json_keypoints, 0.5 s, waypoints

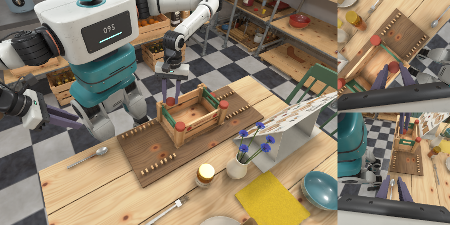R 249 -272 240, 15 55 -82, 96 -27 0, 27. L 382 84 179, 10 -14 -98, -82 -57 0, 40. Base. Camera 774 -357 801, -43 47 -77, 73 68 1
{"right": {"points": [230.4, -338.4, 338.6, 225.9, -265.5, 240.6, 271.4, -278.2, 240.4]}, "left": {"points": [369.3, 100.9, 297.1, 357.2, 66.8, 178.8, 406.5, 100.6, 179.1]}, "base": [0.0, 0.0, 0.000]}

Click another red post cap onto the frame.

{"right": {"points": [230.6, -336.9, 338.7, 226.4, -264.6, 240.1, 271.9, -277.3, 240.2]}, "left": {"points": [328.6, 85.2, 288.3, 319.6, 53.8, 170.1, 361.0, 82.1, 170.1]}, "base": [0.0, 0.1, 0.000]}
